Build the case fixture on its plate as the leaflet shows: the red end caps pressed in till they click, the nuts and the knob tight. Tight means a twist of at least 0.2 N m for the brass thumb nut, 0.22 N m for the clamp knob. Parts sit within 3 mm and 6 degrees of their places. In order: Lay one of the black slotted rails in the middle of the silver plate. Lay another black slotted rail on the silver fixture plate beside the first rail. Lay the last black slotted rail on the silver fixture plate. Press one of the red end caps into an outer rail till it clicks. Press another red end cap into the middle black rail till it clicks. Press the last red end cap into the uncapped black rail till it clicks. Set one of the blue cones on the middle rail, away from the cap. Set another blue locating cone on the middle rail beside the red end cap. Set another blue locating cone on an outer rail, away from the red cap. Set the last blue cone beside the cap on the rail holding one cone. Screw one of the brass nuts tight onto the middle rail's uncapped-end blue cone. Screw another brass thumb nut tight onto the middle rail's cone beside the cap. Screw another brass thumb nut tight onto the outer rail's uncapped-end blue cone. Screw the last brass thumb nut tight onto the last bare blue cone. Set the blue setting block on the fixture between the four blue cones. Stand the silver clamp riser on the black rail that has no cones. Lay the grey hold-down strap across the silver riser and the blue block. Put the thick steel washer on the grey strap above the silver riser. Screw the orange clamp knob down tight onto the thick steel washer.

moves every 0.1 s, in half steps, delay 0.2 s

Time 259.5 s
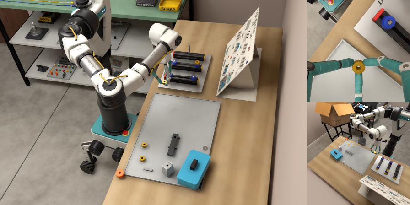C546 R487820586500600500600500494020t500484698i514508699m486508698e439758513

R540498626502436499500
R542498625499438498500
R540498621499440498500
R538498614499444498500
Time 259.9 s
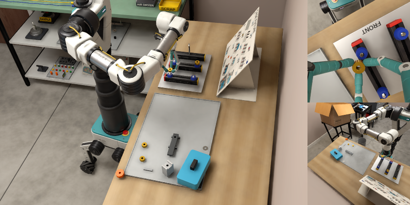C546 R494820608500600500594500533020t500484698i514508699m486508698e457758529

R530498591501454497500
R519498566501468497500
R510498535502482499500
hold
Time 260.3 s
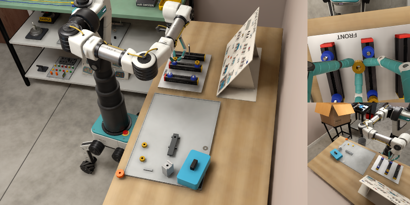C546 R501820628500600500578500563020t500484698i514508699m486508698e470757546

hold
R498498501499500498500
hold
hold
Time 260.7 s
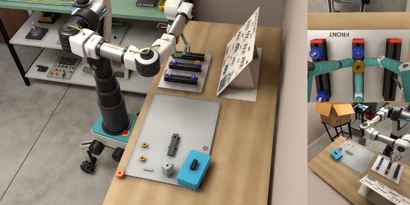C546 R502820632500600500572500569020t500484698i514508699m486508698e471757549

hold
Ri488492495m511493496
R497500503
hold
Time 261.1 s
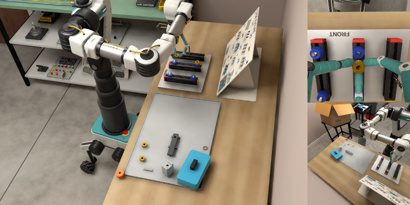C546 R502820632501600500572499569020t500484698i514508699m486508698e471757549

hold
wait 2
R497502503
R493504505
R491506505
